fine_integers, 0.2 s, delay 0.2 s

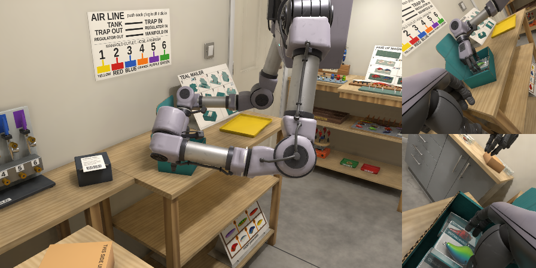R 423 -111 55, 0 0 -100, 18 98 0, 65, tips 15 6 125, 24 87 126, 5 87 125, -11 40 65, -27 38 58. L 391 209 163, 4 -14 -99, -29 95 -14, 31, tips 15 -23 125, 23 -70 126, 5 -70 125, -11 -40 66, -27 -38 59. Base. Camera 186 1119 638, 12 -92 -38, -99 -13 0
42261,-11115,5544,2762,31289,-52,6534,1497,641,12474,2411,8670,12558,500,8680,12550,-1132,3987,6460,-2708,3769,5842,39076,20917,16281,-4614,30790,-2198,3148,1474,-2328,12470,2251,-6972,12556,500,-6979,12516,-1132,-4024,6579,-2710,-3785,5905,0,0,0

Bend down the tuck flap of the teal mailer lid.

41231,-14510,10863,4009,31166,-75,6550,1491,595,12475,2447,8695,12556,500,8701,12552,-1134,3999,6608,-2706,3764,5965,39082,20908,16282,-4614,30789,-2199,3146,1465,-2337,12470,2203,-6981,12553,500,-6983,12513,-1141,-4022,6588,-2725,-3808,5905,1,1,0
